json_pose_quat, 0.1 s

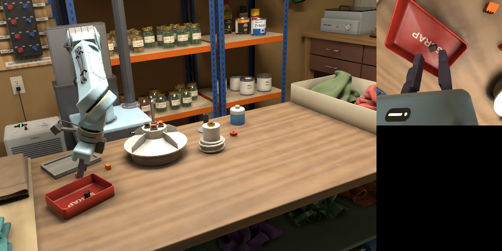R 686 -151 84, -13 -31 -94, -92 39 0, 27. Base. Camera 1591 -224 521, -86 37 -37, 42 91 -6
{"arm": {"position": [0.686, -0.151, 0.084], "rotation": [0.141, 0.545, -0.821, 0.095], "gripper": 0.027}, "base": [0.000, 0.000, 0.000]}

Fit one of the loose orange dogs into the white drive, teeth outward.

{"arm": {"position": [0.657, -0.149, 0.113], "rotation": [0.156, 0.383, -0.908, 0.067]}}
